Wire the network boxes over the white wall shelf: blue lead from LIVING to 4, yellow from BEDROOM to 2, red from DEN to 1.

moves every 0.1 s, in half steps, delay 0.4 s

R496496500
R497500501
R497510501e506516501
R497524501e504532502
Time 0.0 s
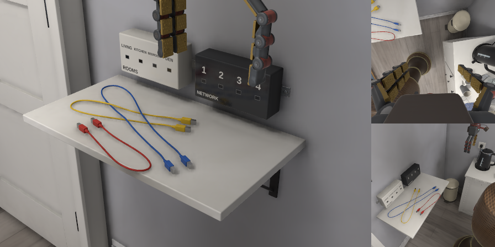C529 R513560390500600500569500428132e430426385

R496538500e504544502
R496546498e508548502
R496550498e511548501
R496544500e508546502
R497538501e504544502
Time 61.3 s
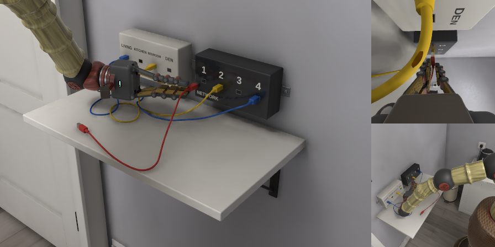C529 R504623513595501468501400502011e414543469

R506496505
R506496505
R505496503
hold
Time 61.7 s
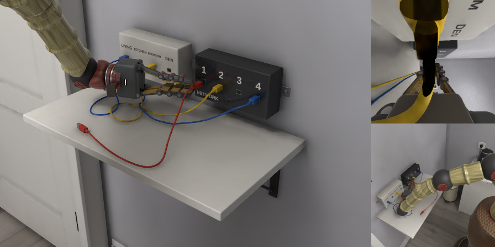C529 R506623516595500468501400502011e416545470

hold
R508496506
R515496510
R519496512501500503500
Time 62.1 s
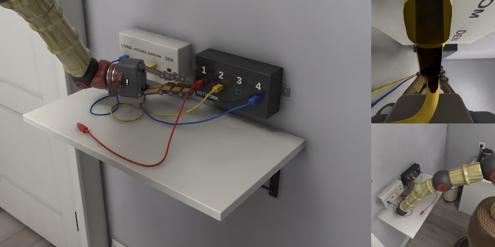C529 R507623517595500469500400502011e416546471

R522496513
R522494513504498502500
hold
R509494504503502504500
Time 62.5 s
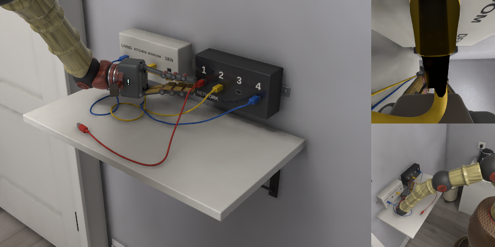C529 R508623518595499469500400502011e417547471

R503494499
R498494495
R495494493
hold
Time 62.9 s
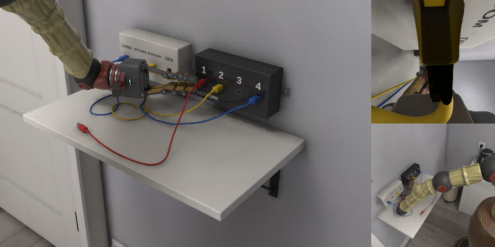C529 R509623519596499471499400502011e417548471

hold
R495494493501504503517
hold
hold
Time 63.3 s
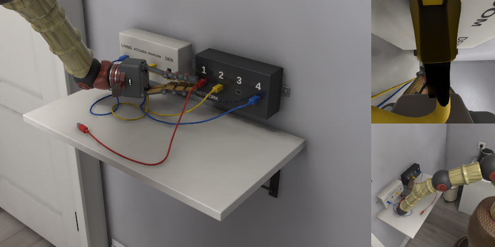C529 R509623519596499472500400502011e417546471

hold
hold
hold
hold
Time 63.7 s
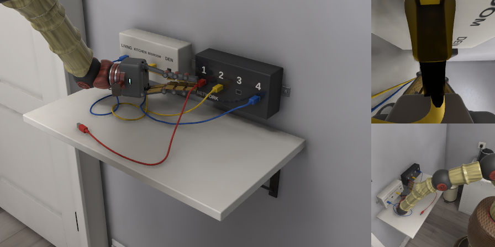C529 R509623518596500471501400502012e417545471

hold
R487496498
R465494503
R443482498
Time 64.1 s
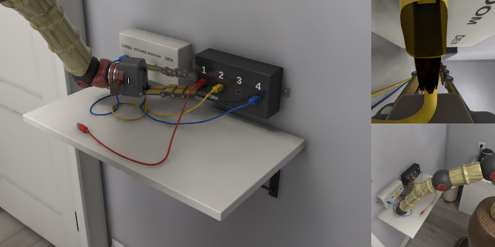C529 R508623518595500470501400502028e417545471

R430460483
R431452472500500513500
R439466469496498534500
R445484475494496548500
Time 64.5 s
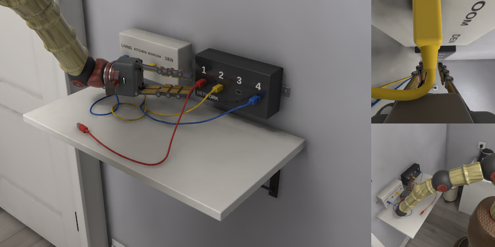C529 R504623519595501470501400502028e415545471

R450498479493494555500e480412454
R454502484495490555500
R454502484496488556500
R455504482496486556500
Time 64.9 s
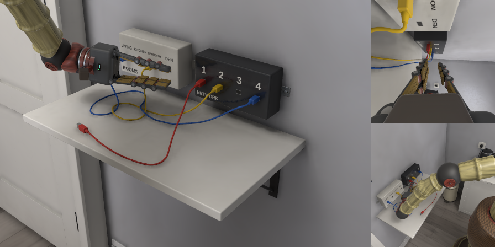C529 R490616514595514472516401504028e407530467

R455504482497482555500
R456504480500480554500
R456502480502478555500
R456502480502478555500
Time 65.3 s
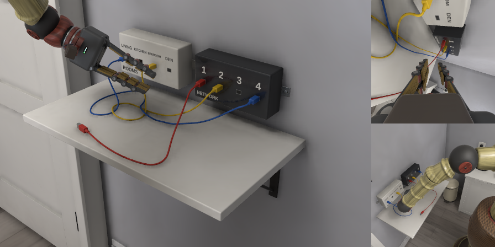C529 R480617511585549478552415510028e403510456

R455504482504476554500
R457504483506474550500
R457504483509472549500
R458506481512472548500
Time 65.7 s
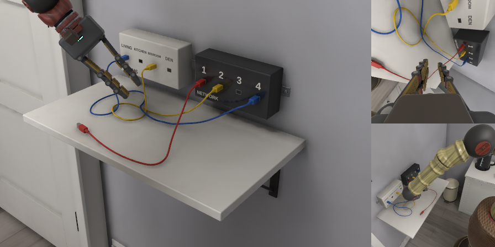C529 R470619508563577490577440520028e403494444

R462506483512472547500
R463506484514472543500
R463506484516472539500
R464508482519474538500
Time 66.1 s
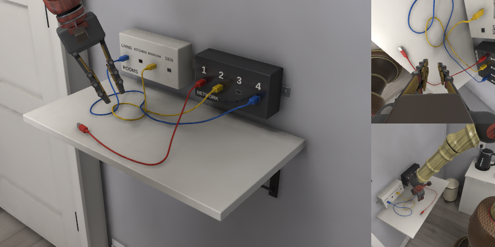C529 R461620505533594503588468534028e406483434

R463520484520474539500
R465534485521474538500
R478542491514482525500
R491542496508492511500
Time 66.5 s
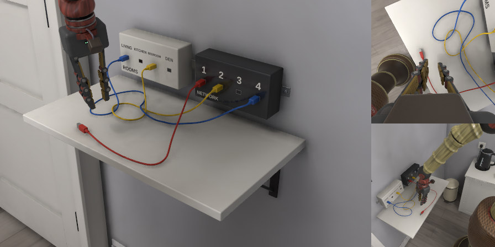C529 R453622502503598517586489550028e412478429

R497526496
R498508495502500501500
hold
hold
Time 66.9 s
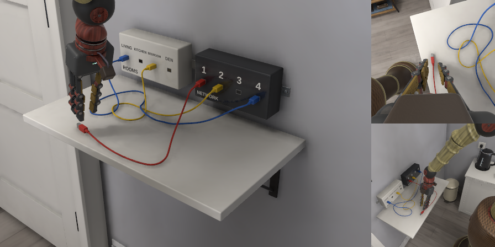C529 R447630500479594527579500561028e419483428

hold
hold
R499514502500494500500
R498528504500490500500
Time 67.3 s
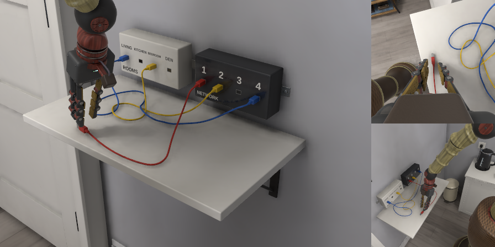C529 R447633500479594528579500562028e421486429

R499534502500492500500
R500526500
R499520497
R500516496
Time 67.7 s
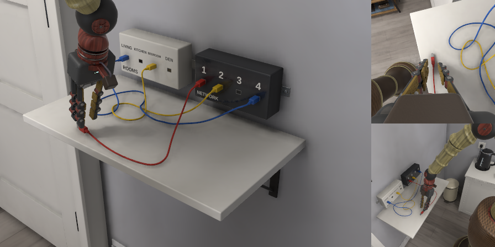C529 R447635500478594527577500564028e421487429

R500510496
Re503518499
hold
hold
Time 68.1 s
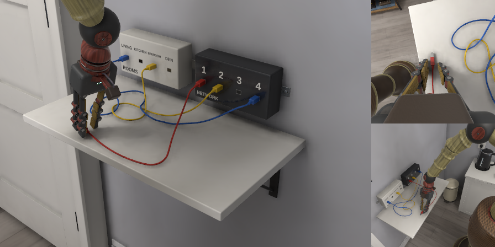C529 R447641501477594526576500565028e423491433

R499502497500500500472
R499500497
hold
hold
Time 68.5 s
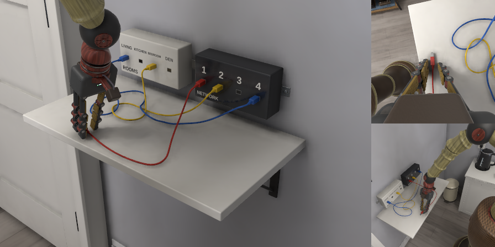C529 R447641501477594526576500565028e424493433

hold
hold
hold
hold
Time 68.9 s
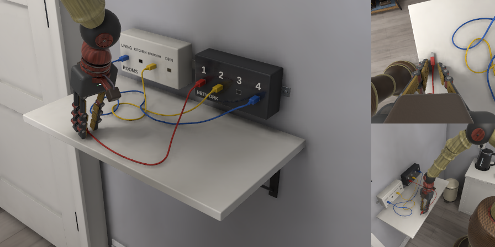C529 R447641501477594526576501565025e424493433

hold
hold
R500472496
R501444498502502501500
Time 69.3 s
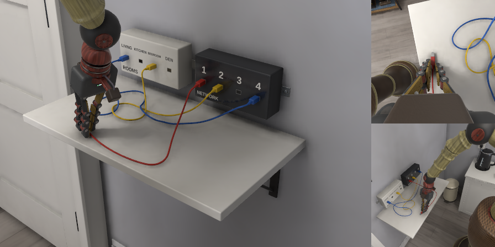C529 R447642501477594526576500565011e424493433

R510420503505512507500
R518422505507522517500
R529446510512532524500
R533476514514538530500
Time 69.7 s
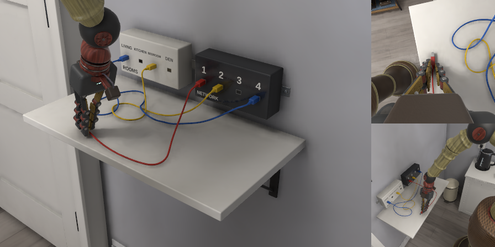C529 R447639501477594527576500565011e423492432

R535492515514542534500
R535494515514540534500
R534492513513538536500
R532492512514538538500
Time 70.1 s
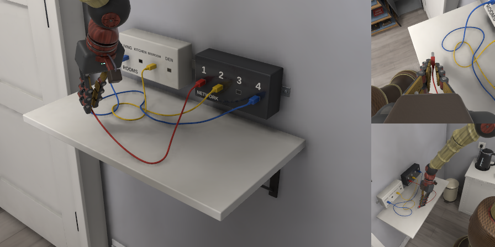C529 R451626502472588537586506551011e423486426

R532492512513536540500
R531494513511534541500
R533492514510530543500
R533492514511528546500
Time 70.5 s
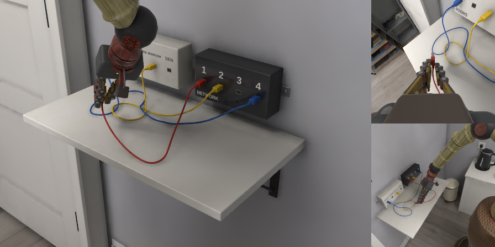C529 R458625506463576554593526526011e431491424

R531494513510528547500
R531494513509526549500
R531492513507522548500
R531494513507520548500
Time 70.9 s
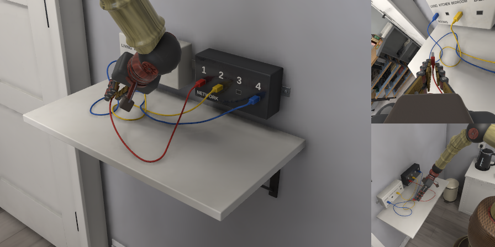C529 R465624509457558569585553508011e441499424

R530494515508518551500
R530494515507516553500
R530494515507512553500
R531494518507510553500
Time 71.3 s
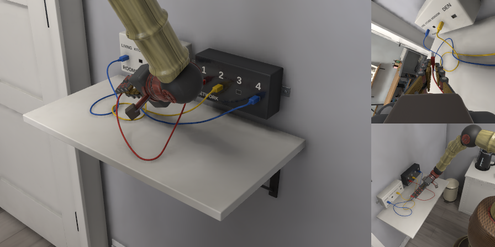C529 R472623513453538580562579499011e452509425

R535496524506508550500
R540498531505504543500
R537500534504502529500
R527500531
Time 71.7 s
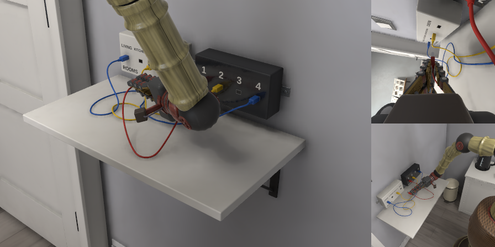C529 R479623516451516586528596498011e461522428

R512498520501502503500
hold
hold
hold
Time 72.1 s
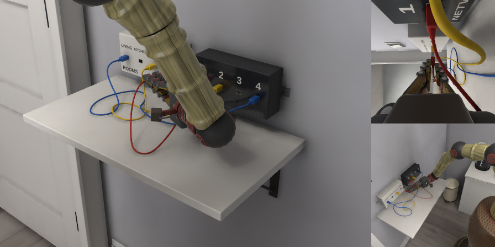C529 R487623523451500587501600501011e468536432

hold
R507496508
R513496518
R515496519
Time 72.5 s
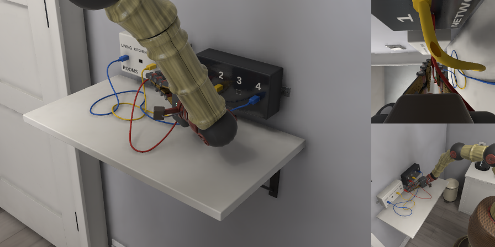C529 R488623524451499587501600501011e468538433

R511498514500502500500
R509496509
R505496507
R505496507
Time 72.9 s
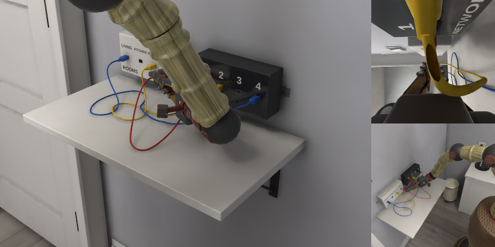C529 R490623527451499587501600501011e469539434

R507496508
hold
hold
hold
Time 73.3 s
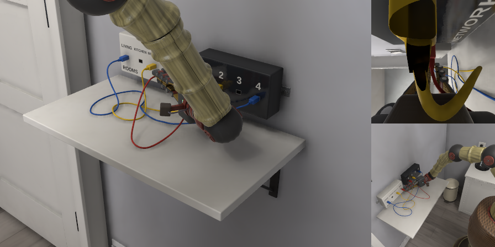C529 R492623529452499588501600502011e469541435

hold
hold
R505496507
R511496514499500497500
R512496520
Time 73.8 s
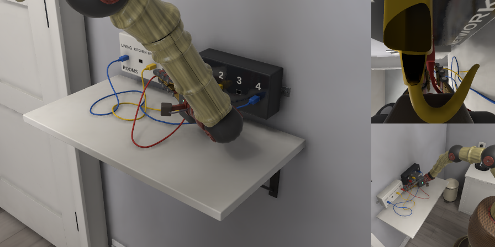C529 R493623530452498588500600502011e469542435

R512496524497502496500
R511496523
hold
R504496509
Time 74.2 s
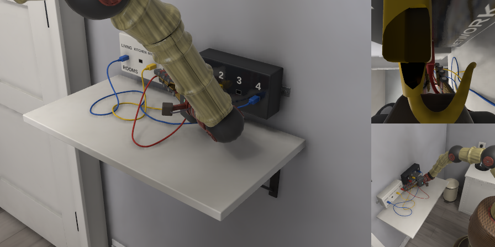C529 R493623530452498588500600502011e469543435

R501496503
R497496496
R496496494
R496496494
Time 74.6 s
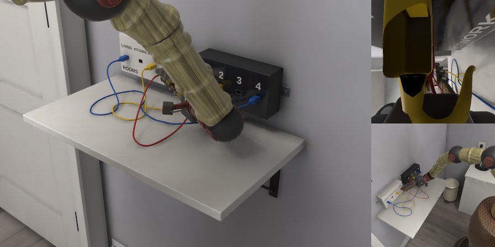C529 R494623532454498589501600502011e469544436

R496496494
hold
hold
hold
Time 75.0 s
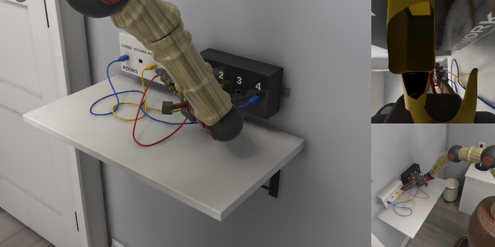C529 R494623532454499589501600502011e469542436

R496496494500498500529
hold
hold
hold
hold
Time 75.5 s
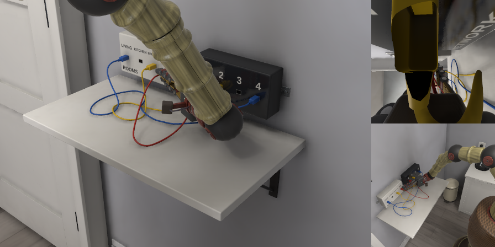C529 R494623532454499589501600502011e469541435

hold
hold
hold
hold
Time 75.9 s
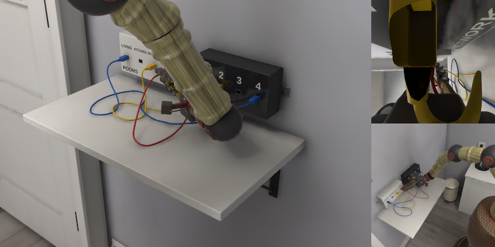C529 R494623531454499589501600502015e469541435

hold
R503496486
R511496465
R512484445
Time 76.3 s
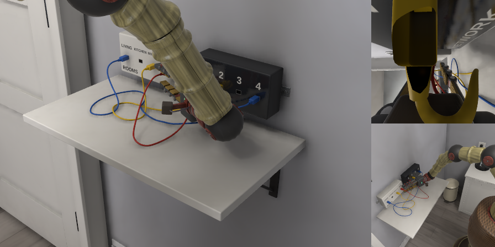C529 R494623531454499589501600502040e469542435

R500462433
R482442428
R465428431
R455424437
R451422442
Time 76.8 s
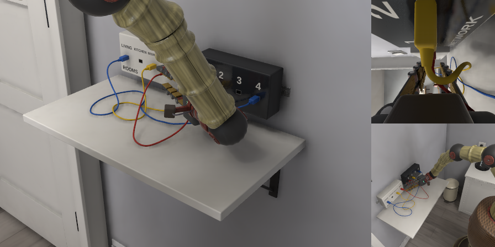C529 R496623525454499589501600501040e470540432

R456432449
R465446462
R478466478
R489484490
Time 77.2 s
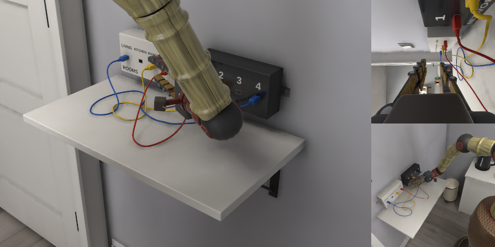C529 R490609511454499589502600501040e467524423

hold
hold
R498496499500498500500
hold
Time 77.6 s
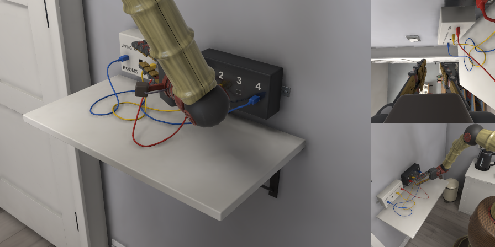C529 R483599503454500589502600501040e461512418

hold
hold
hold
R496496500
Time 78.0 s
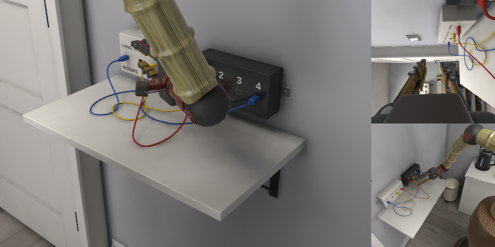C529 R483598503453499588501600501040e461511417

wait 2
R498496499
hold
R500496500498500499488
R506498501491500491500
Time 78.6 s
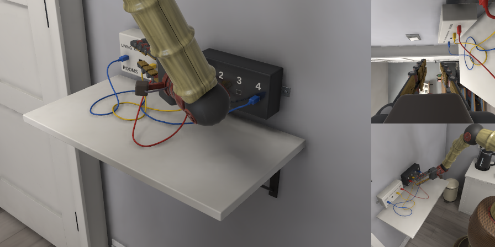C529 R483598503453499588501600501040e461511418

R513500502481502479500
R521500504471502470500
R525500504464500464500
R529500505463498461500
R528504507462498461500
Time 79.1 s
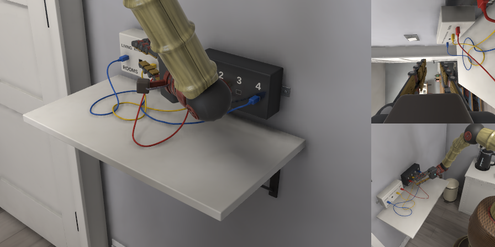C529 R484598503453505588505600497038e460510417

R529504508461498462500
R528502507461496462500
R528502507461496462500
R527502509461496462500
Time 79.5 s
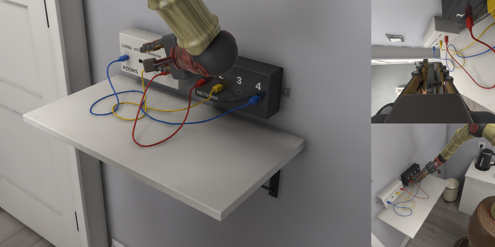C529 R490599504459537583530592473028e454498416

R525504508460494464500
R527504509460492464500
R527504509460492464500
R527504509459492466500
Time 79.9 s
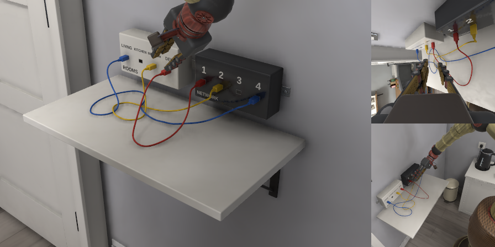C529 R496601506471569567553570451028e446488418

R525506508458492468500
R527510509458492468500
R530522515464494473500
R530534520472494479500
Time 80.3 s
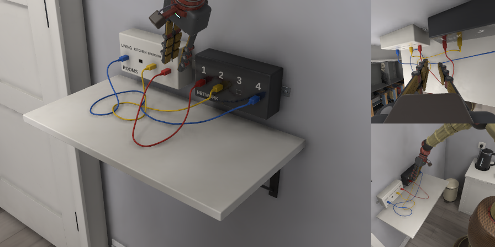C529 R502602508488590542569538439028e440483424

R524542519483496489500
R517536515
R507520504
hold
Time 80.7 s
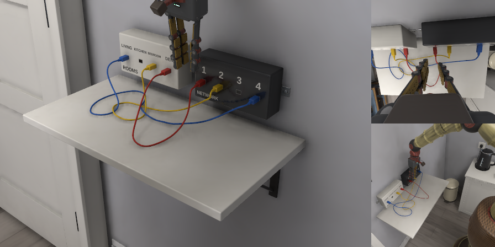C529 R508606512506598516577506437028e438485434

R496496494501500498500
hold
hold
hold
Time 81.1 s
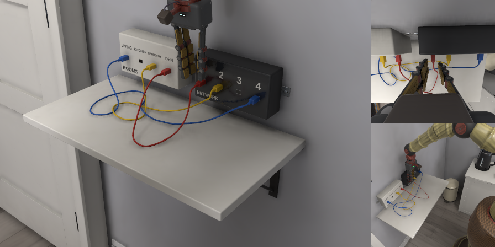C529 R512612515509599511578500438028e441492441

hold
R502496496
R503496495
hold
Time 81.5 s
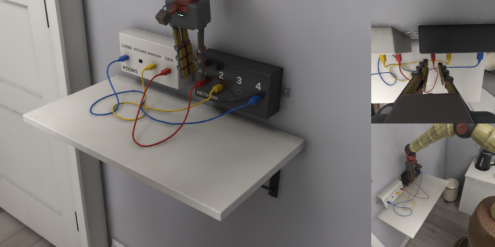C529 R511612515509599511578500438028e440491441

hold
hold
R502510501
R505522507
